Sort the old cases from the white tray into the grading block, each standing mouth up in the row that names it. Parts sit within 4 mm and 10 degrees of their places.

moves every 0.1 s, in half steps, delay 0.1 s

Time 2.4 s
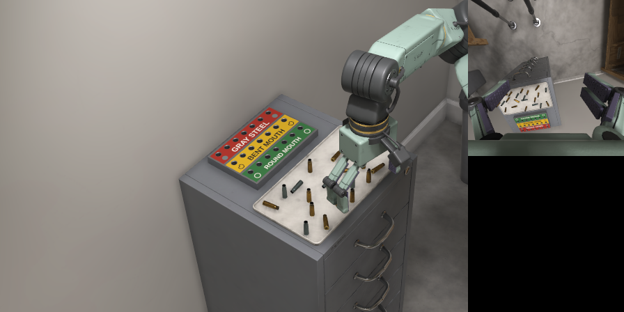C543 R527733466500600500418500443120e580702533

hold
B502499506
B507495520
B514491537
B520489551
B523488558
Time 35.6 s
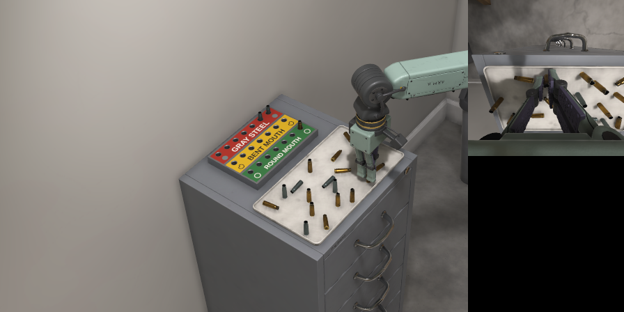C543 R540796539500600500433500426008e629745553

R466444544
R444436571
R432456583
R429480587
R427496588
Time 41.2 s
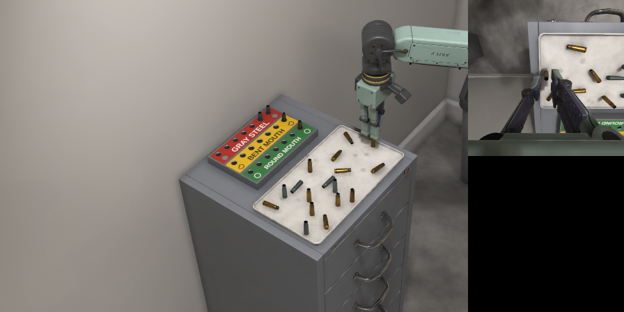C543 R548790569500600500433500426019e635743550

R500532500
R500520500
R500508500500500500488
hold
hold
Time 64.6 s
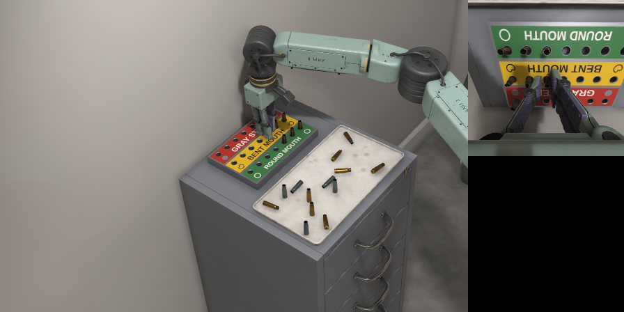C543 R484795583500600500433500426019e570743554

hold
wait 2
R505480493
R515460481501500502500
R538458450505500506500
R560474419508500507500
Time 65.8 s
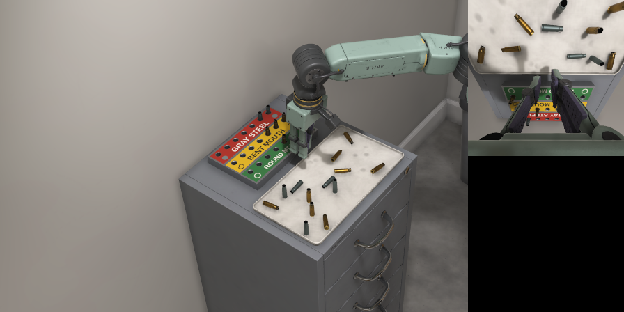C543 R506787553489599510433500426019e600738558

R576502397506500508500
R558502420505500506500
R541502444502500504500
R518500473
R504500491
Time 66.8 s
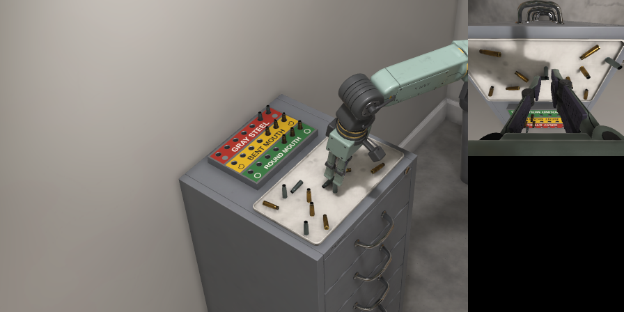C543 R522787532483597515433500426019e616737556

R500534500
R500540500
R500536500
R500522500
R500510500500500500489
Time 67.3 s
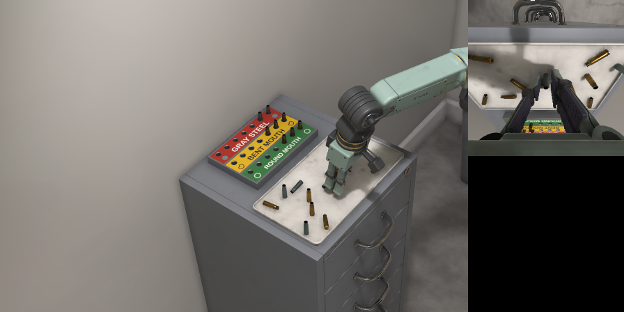C543 R522795532483597515433500426019e616741557

R500502500
hold
hold
hold
hold
R500496500500500500497
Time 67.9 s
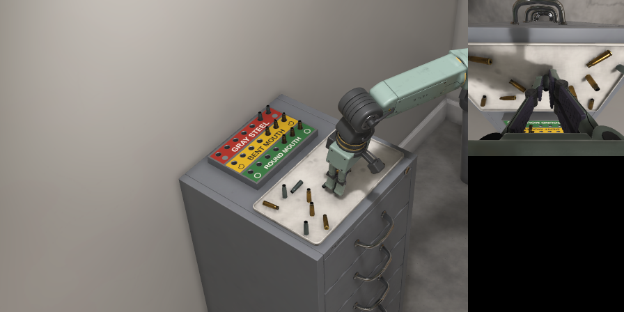C543 R522796532483597515433500426010e616741557

R500480500
R497460504
R479442526
R459438552
R441458574
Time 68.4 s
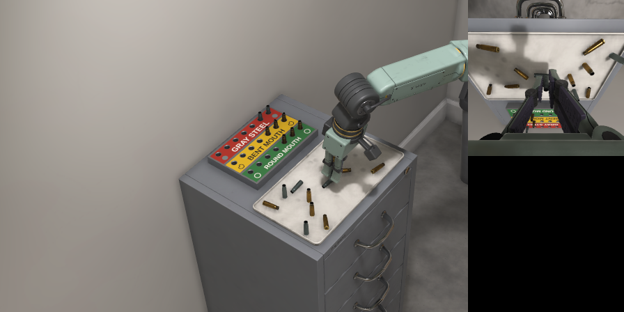C543 R519787535483597515433500426010e615738556

R427478592
R420494600
R419500603e434510506
R419502603e428512504
R419502603e422510501
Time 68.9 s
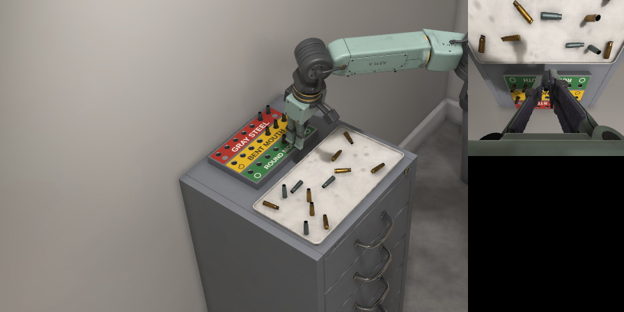C543 R500782560484598514433500426010e600736558

R419502603
R421506602
R428518589
R441532574
R463534547
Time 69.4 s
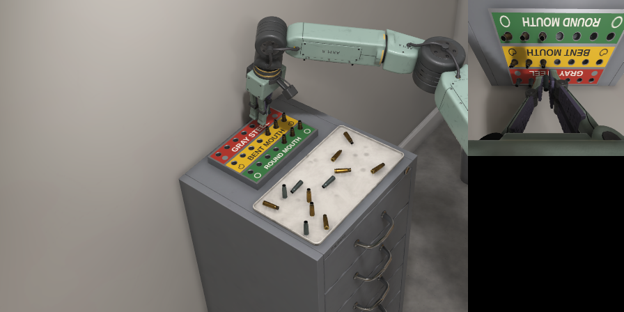C543 R479784585484598514433499426010e578738556

R486528521
R496518506
R499510503
hold
hold
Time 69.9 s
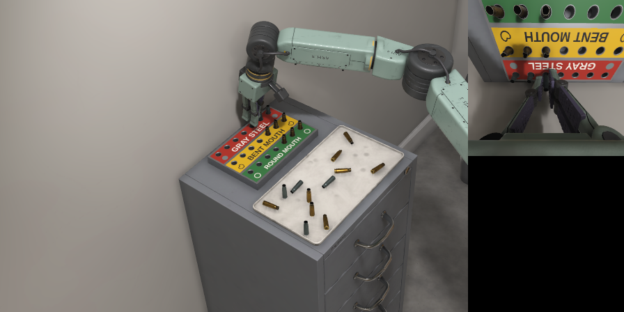C543 R476790590483597515433500426010e572741555

hold
R500502500
R500506500
R500508500
R500510500
R500512500
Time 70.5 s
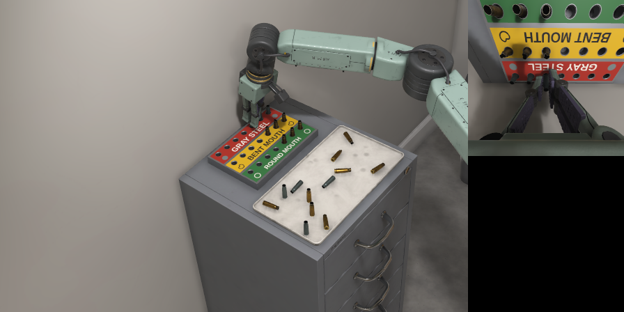C543 R476791590483597515433500426010e572742555

R499512498
R499510498
R500510500
R500508500500500500509
R500504500
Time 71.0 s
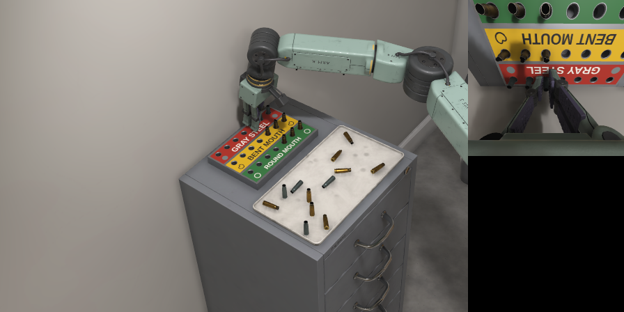C543 R476794590483597515433500426010e573743555

R500502500
hold
hold
hold
hold
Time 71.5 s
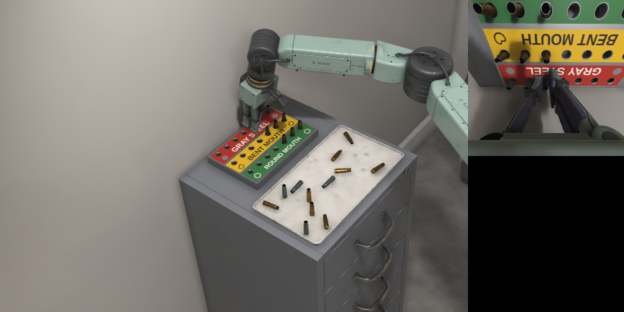C543 R476794590483597515433500426016e573744556

hold
hold
hold
R500478500
R502460495
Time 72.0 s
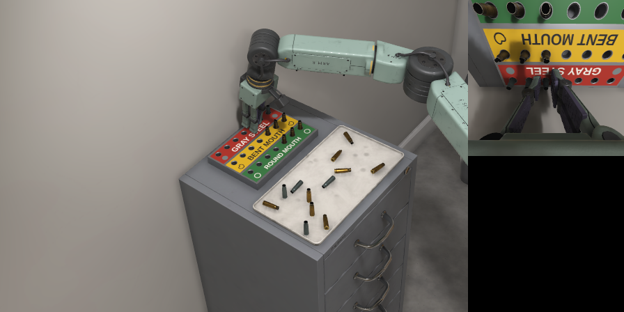C543 R476794590483597515433500426019e573744556

R513460471499500498500
R527476442496500496500
R541488412494500492500
R549496393491500491500
R556500383490500489500
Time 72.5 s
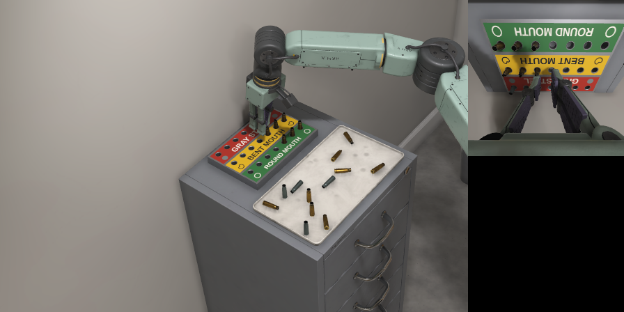C543 R483787576487598513433500426019e578739556

R557500385490500489500e534500505
R554500384490500489500
R553500382490500489500
R554502384490500489500
R552504389488500490500
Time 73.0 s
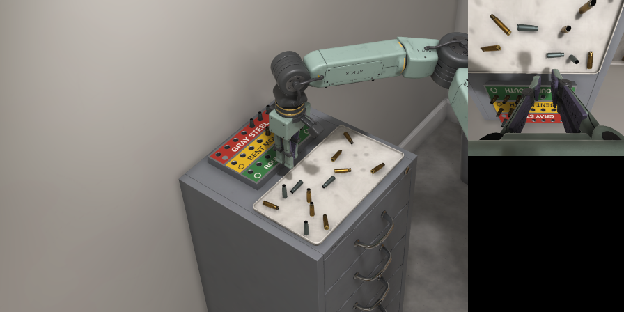C543 R497786545495600506433501426019e588738558

R543508412491500491500
R529510441493500495500
R513508469
hold
hold
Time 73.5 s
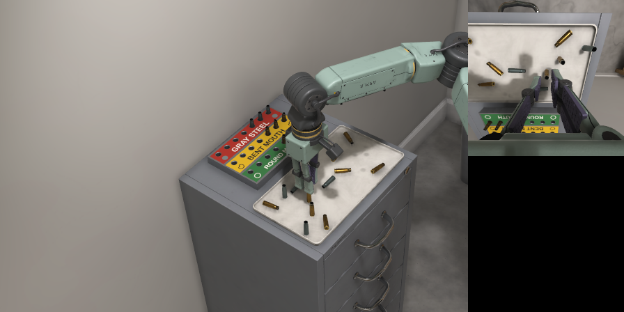C543 R505788528500600500433500426019e590738558

hold
R500516500
R500532500
R500536500
R500532500
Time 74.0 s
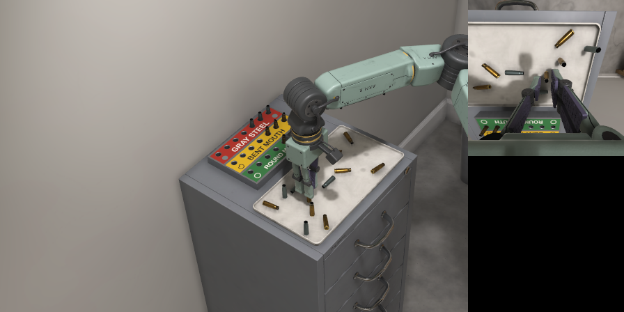C543 R505793528500600500433500426019e590740558

R500520500
R500508500500500500488
hold
hold
hold
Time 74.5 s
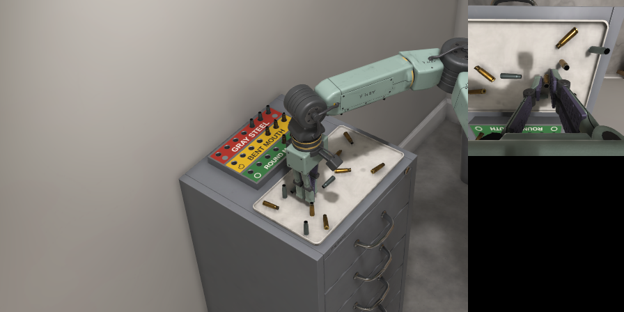C543 R505796528500600500433500426012e590742558

hold
hold
R498496501500500500497
R496480506
R492462520
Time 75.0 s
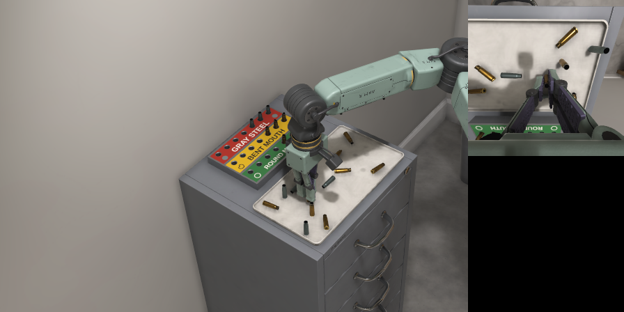C543 R505795528500600500433500426008e590742558

R478448551
R464444585
R458464604
R458488608
R457510606
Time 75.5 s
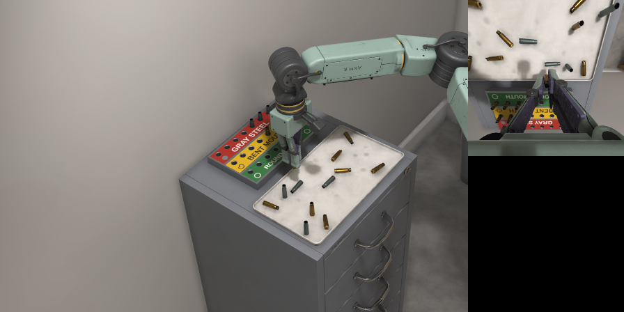C543 R497784547500600499433500426007e587737557

R458522604
R467526581
R478524555
R487518529
R496512509
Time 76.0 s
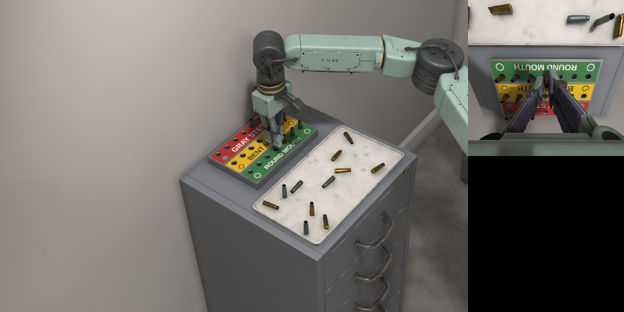C543 R489789568500600499433500426007e577740556

hold
hold
hold
hold
R500502500
R500506500
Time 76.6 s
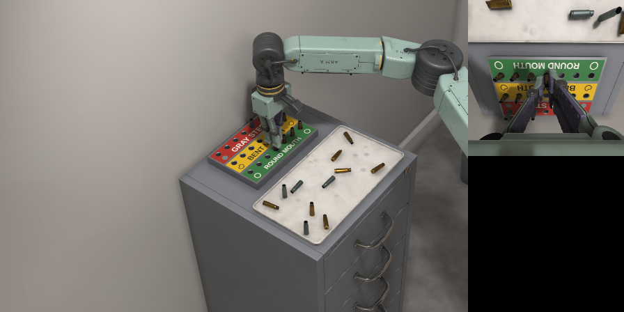C543 R488790568500600500433500426007e577740556

R500510500
R500512500
R500512500
R500512500
R500512500
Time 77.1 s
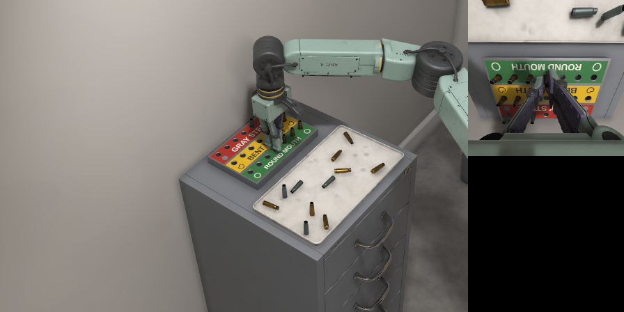C543 R488793568500600500433500426007e578741556

R500512500
hold
R502502499500500500511
hold
R500502500
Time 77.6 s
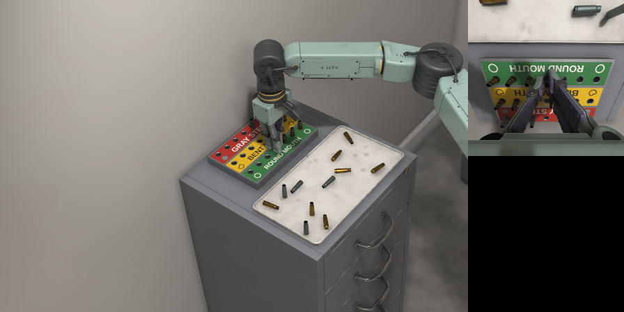C543 R489795568500600500433500426009e578742557

hold
hold
hold
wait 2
R500478500
R502458495
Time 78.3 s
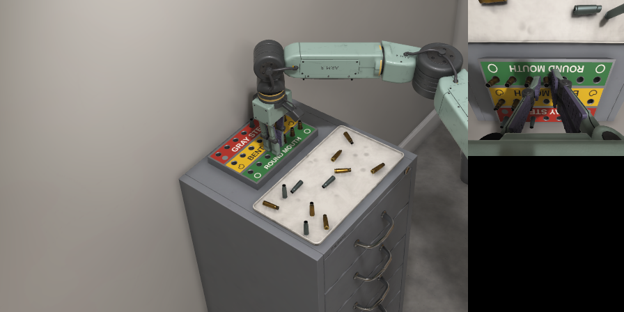C543 R489795568500600500433500426019e578743557

R510456471
R520470441
R530484412
R537494390
R540500382
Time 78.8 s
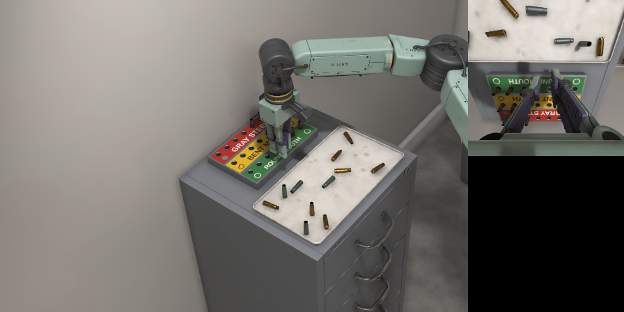C543 R493786553500600500433500426019e582738557

R540502382
R540502382
R540502384e500502500
R529506410
R520512437
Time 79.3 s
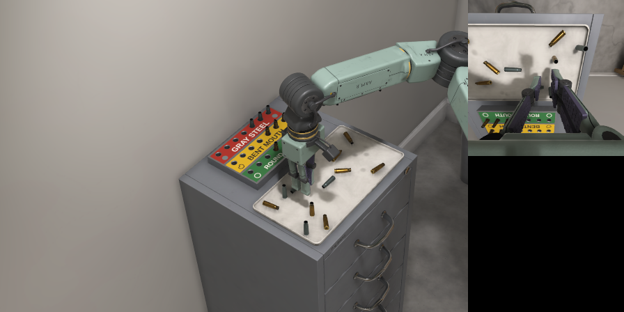C543 R504787523500600501433500426019e587737557

R509510469
R504504489
hold
hold
R500514500
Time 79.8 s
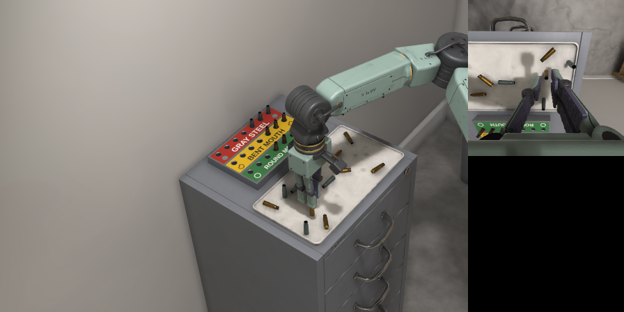C543 R506788517500600500433500426019e586737557

R500530500
R500538500
R500534500
R500520500
R500506500500500500488
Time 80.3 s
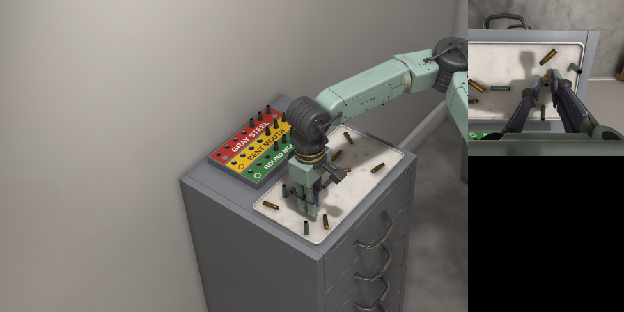C543 R506796517500600500433500426019e586741558

R500500500
hold
hold
hold
hold
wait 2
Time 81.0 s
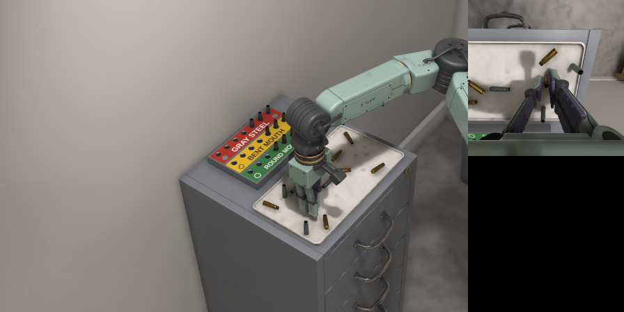C543 R506796517500600500433500426009e586741558

hold
R500500500500500500497
R499498503
R496480506
R493460517
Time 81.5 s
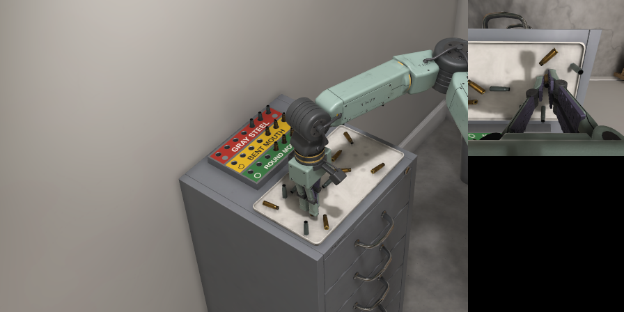C543 R506796517500600500433500426007e586741558

R478446545
R462446572
R454466588
R454488592
R452500593
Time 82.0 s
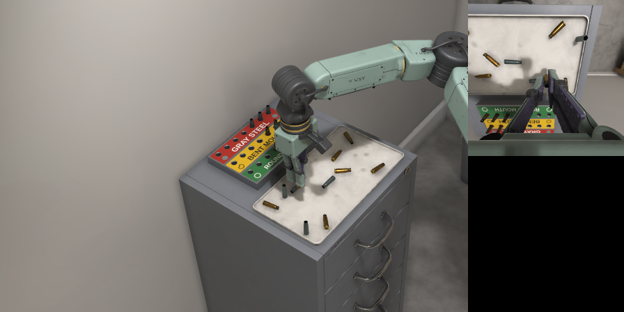C543 R499784531500600499433500426007e584736557

R452504596
R452512593
R456522591
R466526571
R475524548
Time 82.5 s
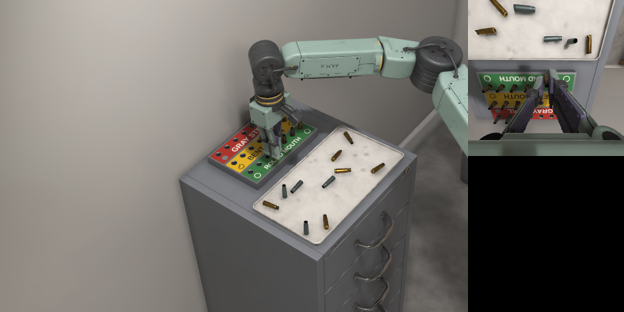C543 R486786556501600499433500426007e575738556

R487518524
R495510507
hold
R500502500
hold
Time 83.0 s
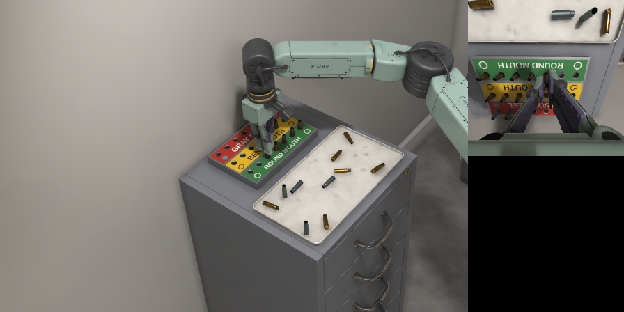C543 R483790562500600500433500426007e572740555

hold
hold
R500504500
R500508500
R500510500
R500512500
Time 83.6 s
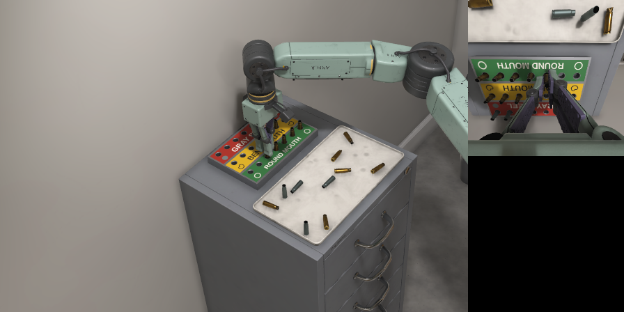C543 R483791562500600500433500426007e572740555

R500512500
R500512500
R500510500
R500510500
R500508500
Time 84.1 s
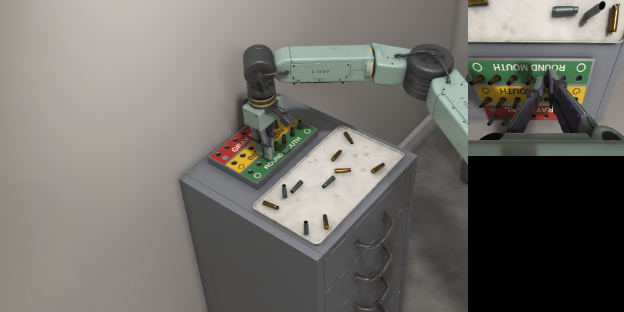C543 R483794562500600500433500426007e573742555

R500504500500500500512
hold
hold
hold
hold
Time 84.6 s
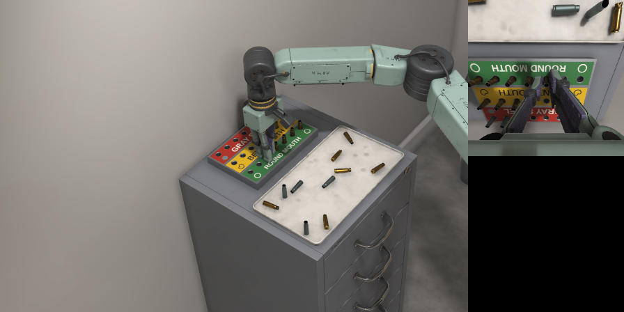C543 R483795562500600500433500426018e573742555

hold
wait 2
R500480500
R502460495
R507460474504500503500
R515474450508500507500
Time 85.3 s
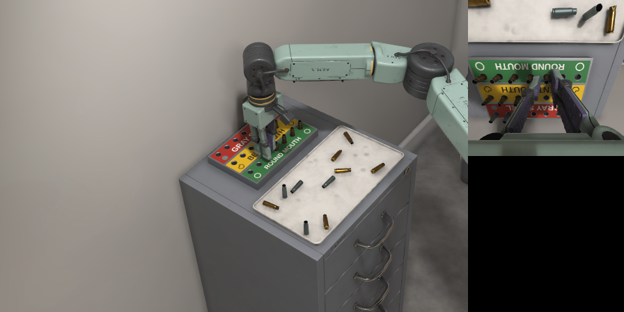C543 R483791562500600500433500426019e573740555

R523488426511500513500
R530494412512500514500
R531498404512500514500
R528500408511500513500
R522502427510500511500
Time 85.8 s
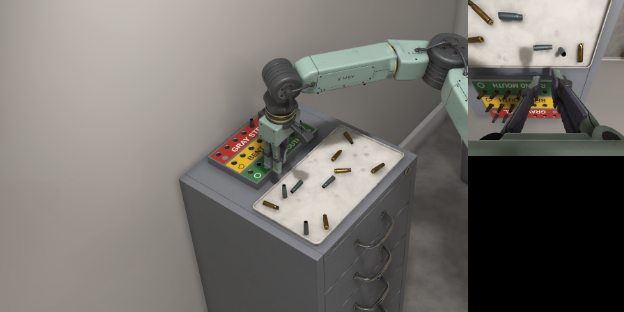C543 R489787542489599510433500426019e583737557

R517502449506500508500e507504501
R508500476e503506501
hold
hold
hold
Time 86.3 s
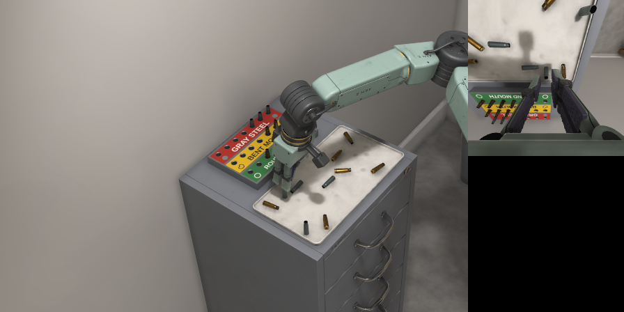C543 R493787531483597515433500426019e586736557

R498518501
R498534501
R500542500
R500536500
R500522500
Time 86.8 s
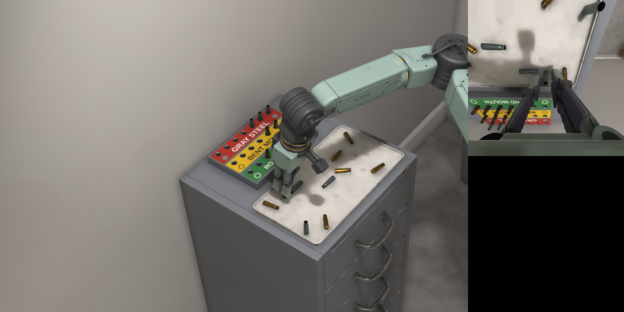C543 R493793531484598515433500426019e586739557

R500510500500500500488
hold
hold
hold
hold
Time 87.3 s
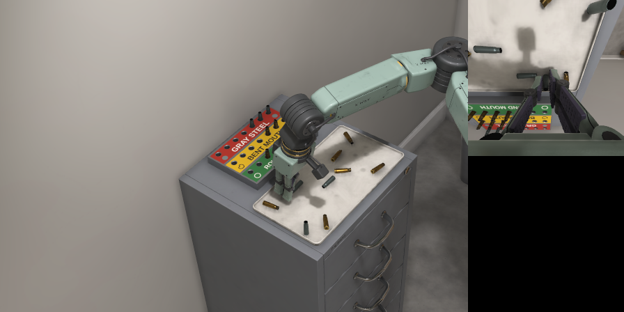C543 R493796531484598515433500426010e586740558

hold
R501496502500500500497
R497480508
R492460520
R478446554
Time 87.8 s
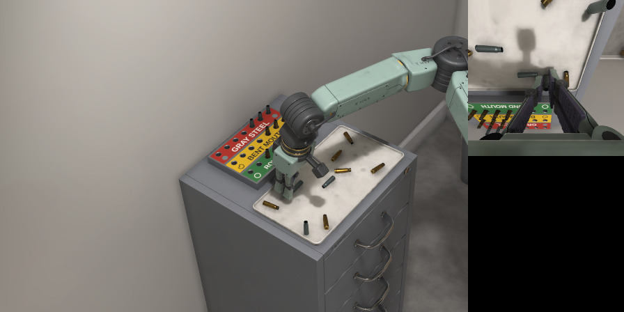C543 R493794531484598515433500426010e586739558

R463446588
R454464605
R455488607
R454500610
R454504610
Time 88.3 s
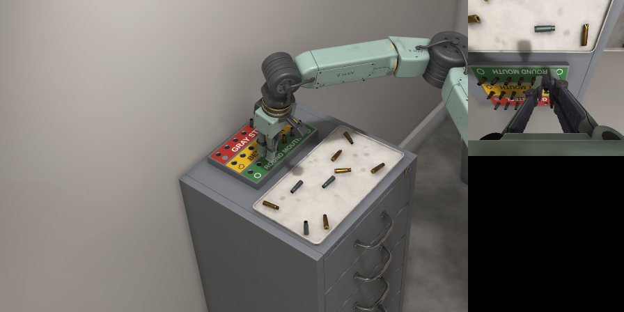C543 R483784553484598514433500426010e582736556

R454512610503500501500
R457520602
R466526584
R477524556
R486518529
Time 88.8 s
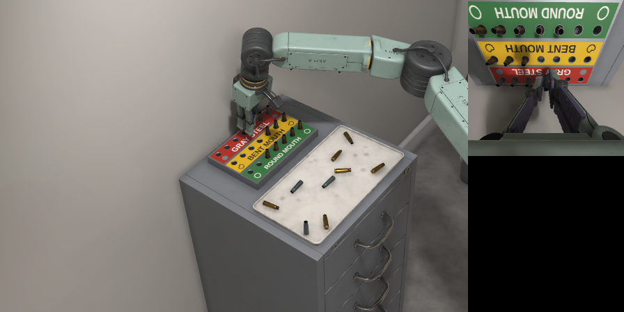C543 R472787580484598514433500426010e570739554

R496510509
hold
R500502500
hold
hold
hold
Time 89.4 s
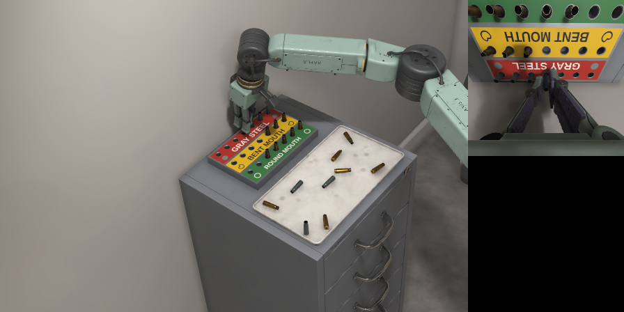C543 R471790584484597515433500426010e568741554

R500504500
R500508500498500501500
R500510500
R500510500
R499512498
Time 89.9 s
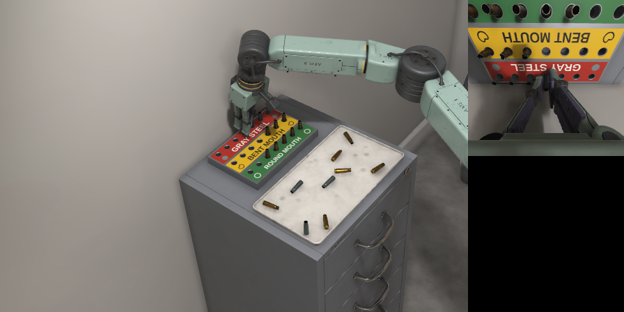C543 R471791584483598514433499426010e568741554

R498512501
R498510501
R500510500500500500509
hold
hold
